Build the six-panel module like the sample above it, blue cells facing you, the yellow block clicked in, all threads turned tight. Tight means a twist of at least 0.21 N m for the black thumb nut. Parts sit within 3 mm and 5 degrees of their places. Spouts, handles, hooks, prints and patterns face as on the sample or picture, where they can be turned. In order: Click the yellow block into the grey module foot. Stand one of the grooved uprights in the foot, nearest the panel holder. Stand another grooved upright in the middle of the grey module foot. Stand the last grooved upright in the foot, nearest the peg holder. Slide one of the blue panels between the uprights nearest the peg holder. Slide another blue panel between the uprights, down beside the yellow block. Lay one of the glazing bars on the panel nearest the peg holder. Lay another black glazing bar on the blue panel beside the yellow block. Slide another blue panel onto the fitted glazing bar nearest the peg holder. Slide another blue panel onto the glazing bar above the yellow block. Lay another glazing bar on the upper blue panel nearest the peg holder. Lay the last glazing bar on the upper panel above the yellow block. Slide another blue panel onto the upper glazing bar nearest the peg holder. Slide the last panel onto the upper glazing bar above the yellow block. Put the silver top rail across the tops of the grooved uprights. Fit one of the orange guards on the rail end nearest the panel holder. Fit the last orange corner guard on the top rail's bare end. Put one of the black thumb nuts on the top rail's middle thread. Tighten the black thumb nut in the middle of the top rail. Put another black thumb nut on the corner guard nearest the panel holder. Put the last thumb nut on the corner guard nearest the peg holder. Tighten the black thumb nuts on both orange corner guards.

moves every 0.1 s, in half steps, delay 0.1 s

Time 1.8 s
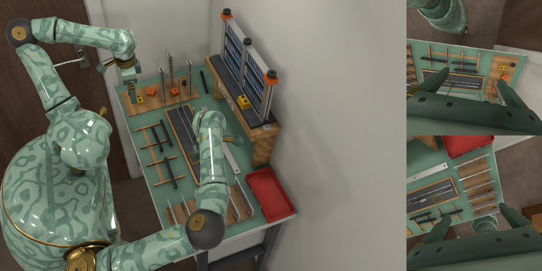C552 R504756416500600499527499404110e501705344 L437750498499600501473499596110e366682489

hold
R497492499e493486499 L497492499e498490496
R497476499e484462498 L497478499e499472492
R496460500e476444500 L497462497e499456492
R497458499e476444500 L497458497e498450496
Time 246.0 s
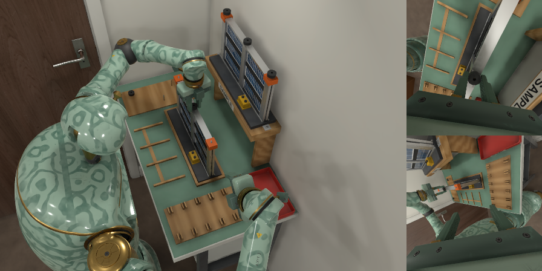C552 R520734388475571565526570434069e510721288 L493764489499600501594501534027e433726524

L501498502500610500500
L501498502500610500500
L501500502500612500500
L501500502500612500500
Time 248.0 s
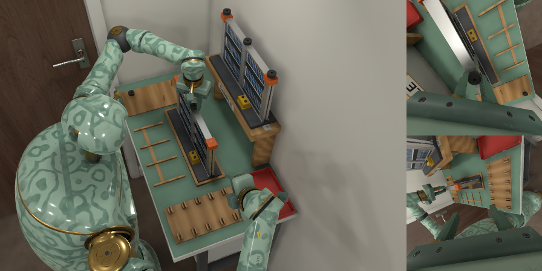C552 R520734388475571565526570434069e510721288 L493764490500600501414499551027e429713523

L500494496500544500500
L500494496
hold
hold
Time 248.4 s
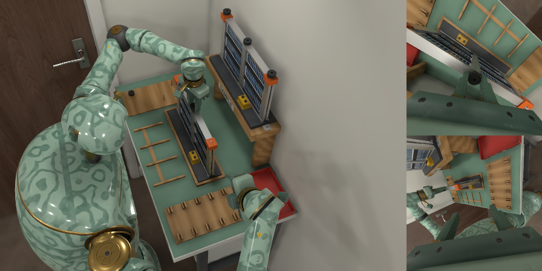C552 R520734388475571565526570434069e510721288 L493764490500600501433499574027e429712523

L500494496500500500510
L500494496500500500509
hold
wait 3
L498500501500476500500
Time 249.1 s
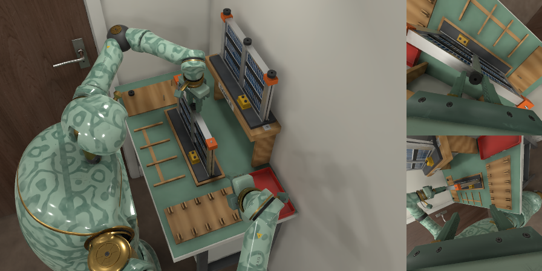C552 R520734388475571565526570434069e510721288 L493763489500600501433499574036e430712523

L498500501500436500500
L497500499500404500500
L498500501500394500500
L498500501500392500500e501506502
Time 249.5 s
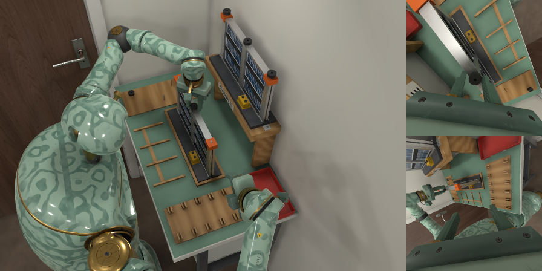C552 R520734388475571565526570434069e510721288 L493764489499600501403499524036e430714523

L500500500499392498500
L499500498499394498500
L497500499500392500500
L498500501500392500500
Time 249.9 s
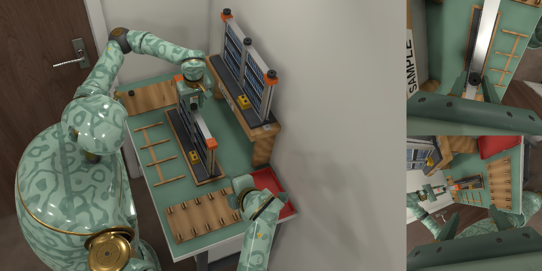C552 R520734388475571565526570434069e510721288 L493764489499600501415500448036e430716523

L498500501500392500500
L497500499500392500500
L499500498500392500500
L499500498501394497500
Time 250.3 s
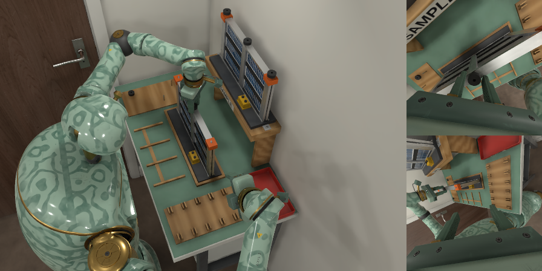C552 R520734388475571565526570434069e510721288 L493764489499600501468501405036e431718524

L500498500502394499500
L498498501500392500500
L499500498500392500500
L499500498500394500500
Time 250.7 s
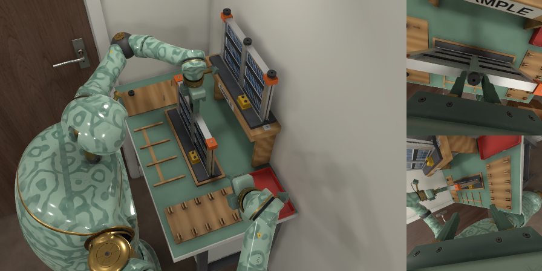C552 R520734388475571565526570434069e510721288 L493764489499600501553501415036e432721524

L499498498500394500500e501508502
L500498500499392498500
L500500500500392500500
L500500500500392500500
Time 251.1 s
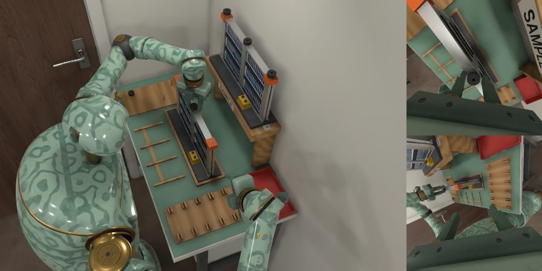C552 R520734388475571565526570434069e510722288 L493764489499600500597501477036e432724524

L499498498500394500500
L499498498500394500500
L500500500500392500500
L500500500500416500500
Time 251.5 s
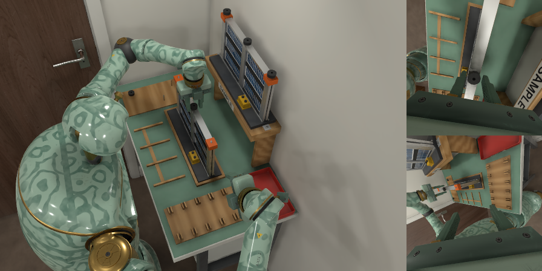C552 R520734388475571565526570434069e510721288 L493764489499600500585500552036e433727524

L498498501500458500500
L498498501
hold
L500500500500500500465
